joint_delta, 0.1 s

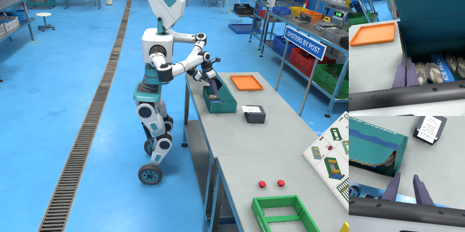R joints 100 80 -92 126 -97 79 31, 437 -326 188, 37 5 -93, 27 -96 5, 36. L joints 91 -7 -117 111 -143 104 135, 456 -26 111, 84 12 -52, 15 -99 2, 2. Torso joints 357. Base. Camera 206 -1927 972, -2 85 -52, 100 3 2

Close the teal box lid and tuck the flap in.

R531462531398556563282500 L500499501497503500498498 B500500500
